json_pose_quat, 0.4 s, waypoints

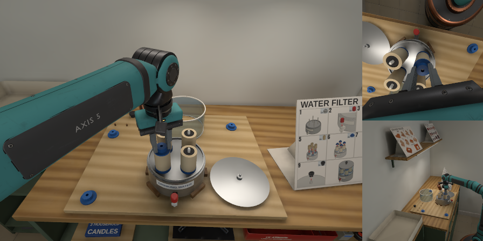R 448 -362 190, -1 0 -100, -16 99 0, 28. Camera 65 -326 573, 77 -19 -61, -23 -97 1
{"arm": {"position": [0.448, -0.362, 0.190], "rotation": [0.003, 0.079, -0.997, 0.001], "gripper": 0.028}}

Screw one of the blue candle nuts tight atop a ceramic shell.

{"arm": {"position": [0.449, -0.363, 0.190], "rotation": [0.001, -0.457, -0.890, -0.002], "gripper": 0.018}}
